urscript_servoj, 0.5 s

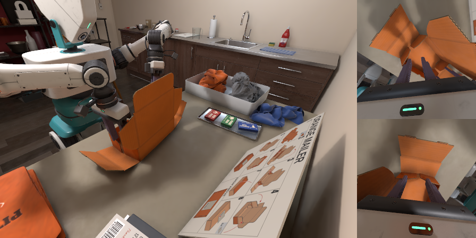R joints 116 29 -106 91 -64 82 -36, 477 -102 83, 0 11 -99, -100 -7 -1, 64. L joints 132 46 -112 112 -61 69 -65, 435 126 139, 18 -29 -94, 79 -54 31, 33. Torso joints 207. Base. Camera 904 -347 495, -48 67 -57, 81 59 2
servoj([2.0209, 0.5091, -1.8525, 1.5953, -1.1242, 1.4240, -0.6319]) # right
rq_move(128) # right
servoj([2.3052, 0.8010, -1.9598, 1.9548, -1.0646, 1.2062, -1.1411]) # left
rq_move(188) # left
set_torso([0.207])
set_base([0.000, 0.000, 0.0000])

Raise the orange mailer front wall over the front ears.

servoj([2.0093, 0.5074, -1.8618, 1.5989, -1.1322, 1.4154, -0.6310]) # right
rq_move(127) # right
servoj([2.3140, 0.9734, -1.9668, 1.9433, -1.1815, 1.2976, -1.6127]) # left
rq_move(194) # left
